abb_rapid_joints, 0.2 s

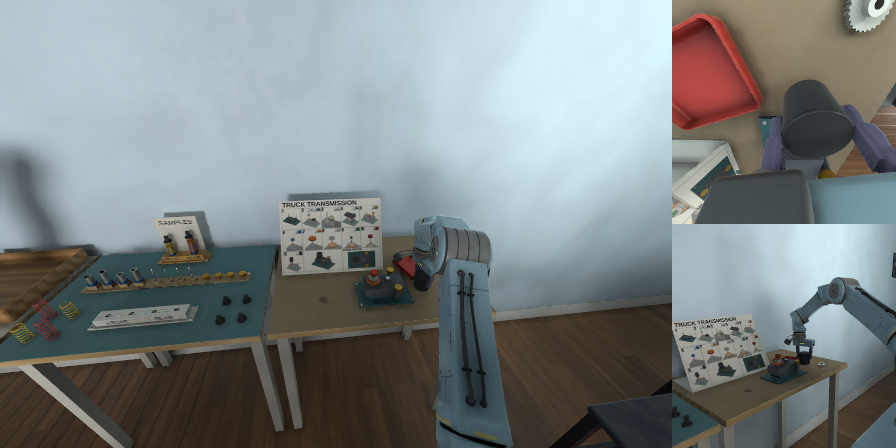R joints 20 56 3 64 -22 72 39, 681 -210 865, -1 0 -100, -97 -24 1, 56. Torso joints 475. Camera 30 174 1487, 86 -10 -51, -11 -99 0
MoveAbsJ [20.0,55.6,2.7,64.2,-22.2,71.5,39.3], vmax, fine, tool0;
g_MoveTo 55.7;
Set_torso [475.3];

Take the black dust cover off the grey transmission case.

MoveAbsJ [19.9,57.3,1.5,64.4,-20.7,68.7,43.7], vmax, fine, tool0;
g_MoveTo 46.3;
